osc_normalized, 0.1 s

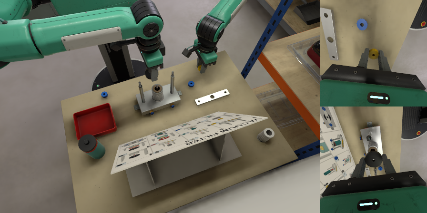R 487 94 201, 1 -1 -100, -100 -1 -1, 45. L 433 328 53, 0 0 -100, -100 0 0, 25. Base. Camera 888 -3 745, -44 13 -89, 34 94 -3

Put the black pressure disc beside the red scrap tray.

[-0.035, -0.095, 0.014, 0.000, 0.000, 0.000, 0.37, 0.001, -0.001, -0.056, 0.000, 0.000, 0.000, 1.00, 0.000, 0.000, 0.000]
